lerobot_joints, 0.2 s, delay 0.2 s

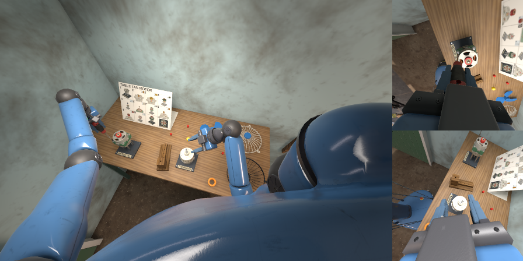R joints 10 -11 135 44 -105 -82, 393 -119 1126, 29 63 -72, 95 -9 30, 50. L joints 10 49 53 0 -102 19, 687 322 1101, 0 0 -100, 48 -88 0, 31. Torso joints 840. Base. Camera 96 -24 1752, 50 -19 -84, -35 -94 0
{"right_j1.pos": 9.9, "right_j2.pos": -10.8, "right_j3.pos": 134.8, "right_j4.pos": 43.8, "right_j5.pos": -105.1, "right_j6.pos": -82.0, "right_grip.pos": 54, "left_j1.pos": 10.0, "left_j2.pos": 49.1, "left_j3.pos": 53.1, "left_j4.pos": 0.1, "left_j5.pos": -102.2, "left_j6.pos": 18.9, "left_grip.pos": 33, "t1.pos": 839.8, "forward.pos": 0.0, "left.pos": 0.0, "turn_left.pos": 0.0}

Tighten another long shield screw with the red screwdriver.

{"right_j1.pos": 9.9, "right_j2.pos": -10.8, "right_j3.pos": 134.8, "right_j4.pos": 43.8, "right_j5.pos": -105.1, "right_j6.pos": -82.0, "right_grip.pos": 54, "left_j1.pos": 10.0, "left_j2.pos": 49.3, "left_j3.pos": 52.8, "left_j4.pos": 0.1, "left_j5.pos": -102.1, "left_j6.pos": 73.4, "left_grip.pos": 0, "t1.pos": 839.9, "forward.pos": -0.2, "left.pos": 0.0, "turn_left.pos": 0.0}
